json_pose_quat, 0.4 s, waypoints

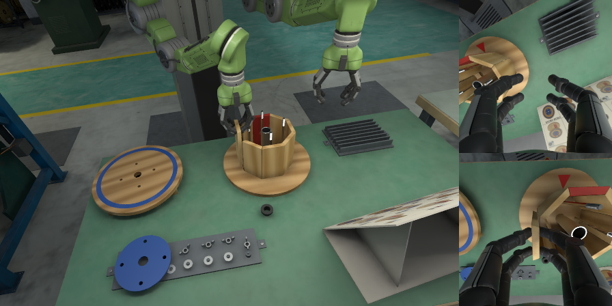R 468 -86 183, 0 0 -100, 28 96 0, 5, tips 18 -10 145, 18 11 146, -18 11 146, -18 -10 145. L 572 170 251, -1 0 -100, 65 76 -1, 40, tips 18 28 146, 18 -28 147, -18 -28 146, -18 28 146. Base. Camera 1041 -330 660, -68 25 -68, 42 90 -9
{"right": {"position": [0.468, -0.086, 0.183], "rotation": [0.001, 0.144, 0.990, 0.001], "gripper": 0.005, "thumb": [0.018, -0.010, 0.145], "index": [0.018, 0.011, 0.146], "middle": [-0.018, 0.011, 0.146], "ring": [-0.018, -0.010, 0.145]}, "left": {"position": [0.572, 0.170, 0.251], "rotation": [0.002, -0.346, -0.938, 0.002], "gripper": 0.040, "thumb": [0.018, 0.028, 0.146], "index": [0.018, -0.028, 0.147], "middle": [-0.018, -0.028, 0.146], "ring": [-0.018, 0.028, 0.146]}, "base": [0.000, 0.000, 0.000]}

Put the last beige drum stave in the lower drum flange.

{"right": {"position": [0.473, -0.075, 0.157], "rotation": [-0.006, 0.144, 0.990, 0.002], "gripper": 0.000, "thumb": [0.018, 0.015, 0.130], "index": [0.018, -0.026, 0.121], "middle": [-0.018, -0.025, 0.122], "ring": [-0.018, 0.025, 0.123]}}
